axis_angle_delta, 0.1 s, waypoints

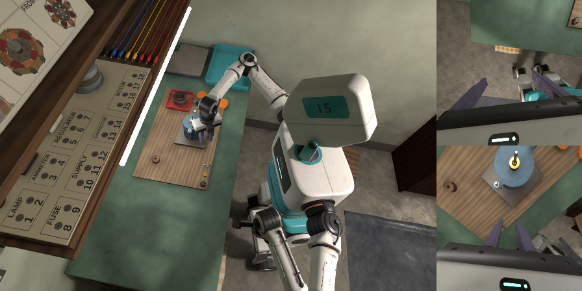R 408 -272 996, 0 -1 -100, -93 -36 0, 36. L 272 240 1080, 0 0 -100, 0 -100 0, 128. Base. Camera 484 462 2103, -10 -53 -84, -99 9 6

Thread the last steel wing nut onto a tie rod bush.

right position: -0.1 2.0 -1.7; rotation: 0.02 0.02 1.00 22.0
left position: 0.0 0.0 0.0
base: 0.0 0.0 0.0
